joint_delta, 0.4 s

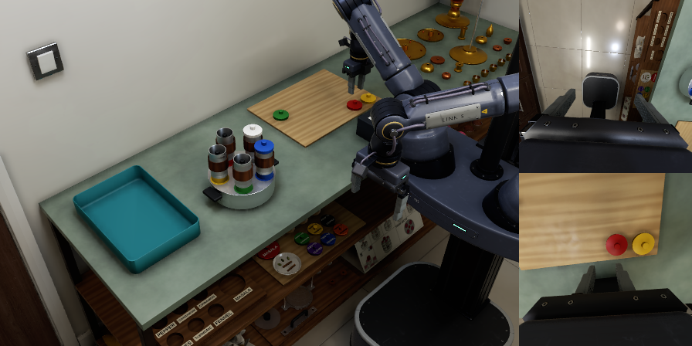R joints 88 30 -44 99 44 49 -59, -138 -577 915, 0 0 -100, -100 4 0, 37. L joints -40 37 -4 79 -14 77 41, 444 -33 1129, 0 0 -100, 0 -100 0, 110. Torso joints 576. Base. Camera 1230 483 2011, -49 -57 -66, -75 66 -2

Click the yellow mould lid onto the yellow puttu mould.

R645625534357567554421500 B500500500
